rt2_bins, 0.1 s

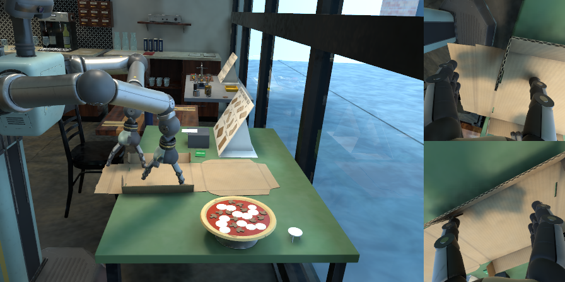R 555 -113 848, -10 16 -98, -95 28 14, 126, tips 0 -76 145, 23 74 147, 0 74 147, -23 74 147. L 379 59 830, -13 -16 -98, 98 13 -15, 126, tips 0 76 145, 23 -73 147, 0 -74 147, -23 -74 147. Base. Camera 655 -1282 1459, 6 93 -36, 100 -5 4

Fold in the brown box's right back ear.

0 128 128 129 128 128 128 0 128 128 128 128 128 128 128 128 128 128 128 128 128 128 128 128 128 128 0 128 128 128 128 128 128 128 128 128 128 128 128 128 128 128
